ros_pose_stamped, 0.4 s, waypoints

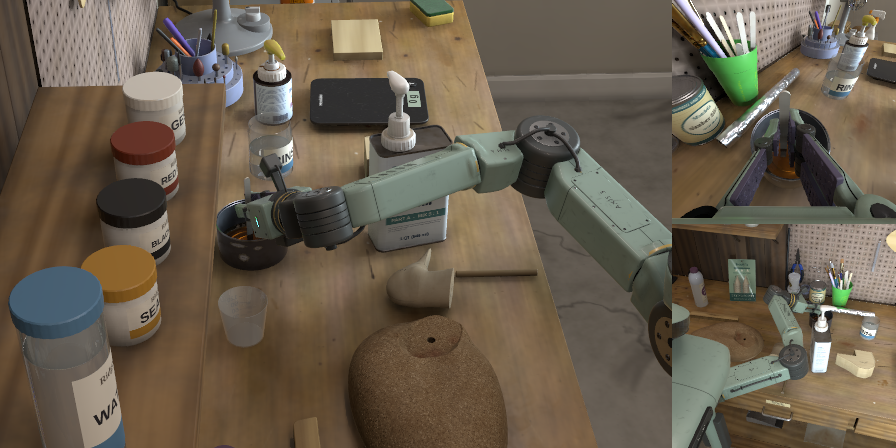R 808 -361 991, 42 -77 -47, -88 -48 1, 8. Base. Camera 761 1036 1980, -5 -81 -59, -100 6 0
pose: {position: {x: 0.8081, y: -0.3606, z: 0.9909}, orientation: {x: 0.740, y: -0.434, z: 0.440, w: 0.263}}
gripper: {position: 0.0081}
base: {forward: 0.0000, left: 0.0000, turn_left: 0.000}

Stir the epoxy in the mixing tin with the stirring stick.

pose: {position: {x: 0.7820, y: -0.3861, z: 0.9907}, orientation: {x: 0.744, y: -0.436, z: 0.436, w: 0.259}}
gripper: {position: 0.0000}
base: {forward: -0.0011, left: -0.0007, turn_left: 0.000}
